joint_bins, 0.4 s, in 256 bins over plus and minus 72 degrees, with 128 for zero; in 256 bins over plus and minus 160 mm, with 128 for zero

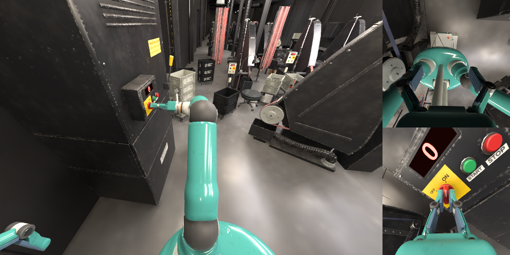R joints 80 18 87 93 81 100, 365 -678 1198, 100 0 1, 0 -70 -71, 11. L joints -57 22 67 -11 107 55, 302 -37 1296, 0 0 -100, 0 -100 0, 96. Torso joints 567. Camera 72 -85 1555, 11 -77 -63, -99 -14 0

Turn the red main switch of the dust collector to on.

128 128 128 128 128 128 77 128 128 128 128 128 128 255 128
